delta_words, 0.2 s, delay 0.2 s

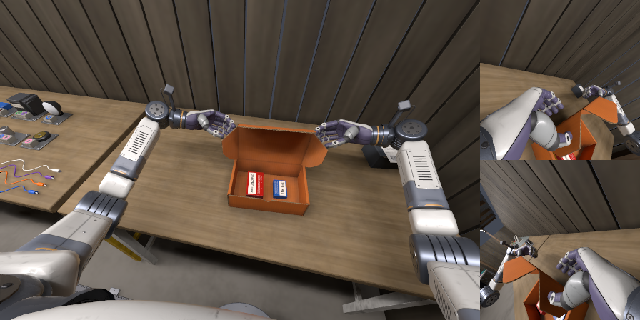R 261 397 447, -91 26 -32, -30 10 95, 47, tips 15 16 125, 21 78 125, 4 78 126, -13 78 122, -28 80 109. L -45 397 489, 80 25 -55, -54 -11 -84, 47, tips 15 -15 124, 21 -78 125, 4 -77 125, -13 -78 122, -27 -80 109. Base. Camera 591, 0 74 67, 100 0 0

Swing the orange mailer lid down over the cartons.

R left 26 up 1 near 20 tipnear 2 ccw 7 tipleft 1 open 1t500500500i500500500m500500500r500500500l500499500 L right 19 up 2 near 27 tipnear 2 cw 7 tipright 1 open 1t500500500i500500500r500500500l500500500 B500500500
